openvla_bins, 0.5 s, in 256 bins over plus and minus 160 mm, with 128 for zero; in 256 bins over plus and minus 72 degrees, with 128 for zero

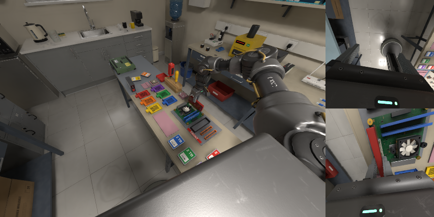R 251 -63 829, 0 64 77, -83 42 -36, 17. L -550 47 300, 0 64 77, 92 -30 25, 110. Base. Camera 699, 0 -64 -77

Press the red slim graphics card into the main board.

128 132 133 128 128 128 0 128 128 128 128 128 128 255 128 128 128
